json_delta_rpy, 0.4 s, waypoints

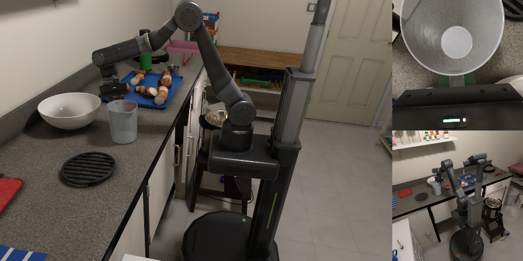R 570 87 1073, -21 24 -95, 76 65 0, 22. Base. Camera 154 1137 1640, 7 -86 -50, -99 -11 6

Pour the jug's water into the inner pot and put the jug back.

{"arm": {"position": {"x": 0.0, "y": 0.0, "z": -4.3}, "rotation": {"roll": 0.0, "pitch": 0.1, "yaw": 0.0}, "grip": 0.43}}
